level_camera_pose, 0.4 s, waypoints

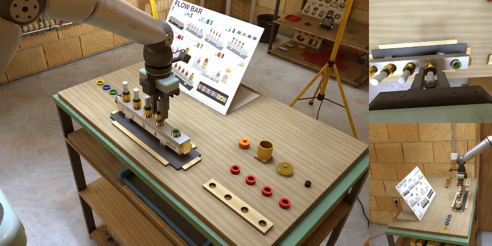R -59 536 775, 0 100 0, 69 0 -72, 27. Base. Camera 668, 1 59 80, 100 -2 0
R485634444500600500569500428027 B500500500

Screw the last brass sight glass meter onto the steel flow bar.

R485635444500600500569500428000
